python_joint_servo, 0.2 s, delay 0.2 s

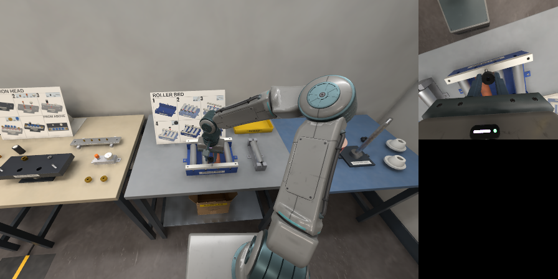R joints 31 44 66 117 -52 54 -109, 477 139 117, 1 0 -100, 14 99 0, 28. Torso joints 532. Base. Camera 4 149 725, 70 0 -71, -1 -100 0
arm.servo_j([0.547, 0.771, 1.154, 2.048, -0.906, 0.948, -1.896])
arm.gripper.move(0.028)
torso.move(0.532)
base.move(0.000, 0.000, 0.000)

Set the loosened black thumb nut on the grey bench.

arm.servo_j([0.282, 0.688, 0.954, 1.945, -0.733, 0.891, -1.063])
arm.gripper.move(0.000)
torso.move(0.533)
